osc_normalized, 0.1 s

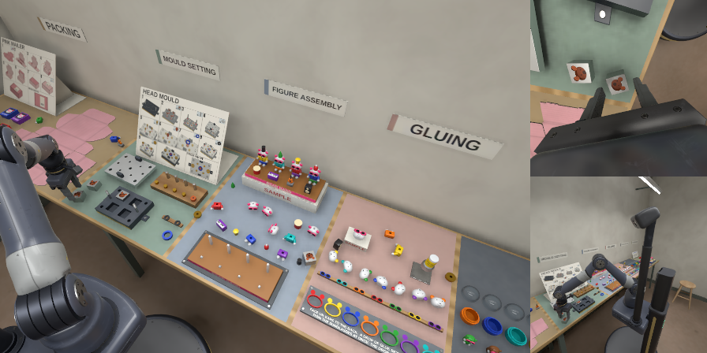R 392 441 850, -1 0 -100, -88 -48 1, 54. Base. Camera 48 -525 1736, 61 29 -74, 43 -90 0

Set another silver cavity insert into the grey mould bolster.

[-0.001, 0.001, -0.012, 0.000, 0.000, 0.000, 0.02, 0.000, 0.000, 0.000]
